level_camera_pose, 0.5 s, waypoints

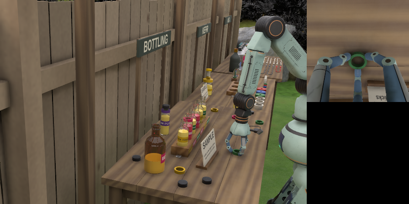R 438 726 1607, 0 100 0, -76 0 -64, 41, tips 0 -28 146, 24 14 146, -25 14 146. Base. Camera 743, 1 30 96, 100 -4 0
R610682652500600500424500436041t500500500i500500500m500500500 B500500500

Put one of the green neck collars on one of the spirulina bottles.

R602668657500600500424500436026t500510496i486493494m513492494
